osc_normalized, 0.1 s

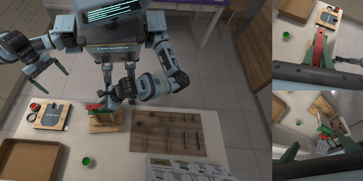R 397 -255 387, 34 44 -83, -80 60 -1, 110. L 483 -67 282, -1 -65 -76, -100 1 0, 23. Base. Camera 814 67 973, -51 5 -86, 8 100 1

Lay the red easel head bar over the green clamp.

[0.000, 0.000, 0.000, 0.000, 0.000, 0.000, -1.00, 0.000, -0.001, -0.010, 0.000, 0.000, 0.000, 0.76, 0.000, 0.000, 0.000]
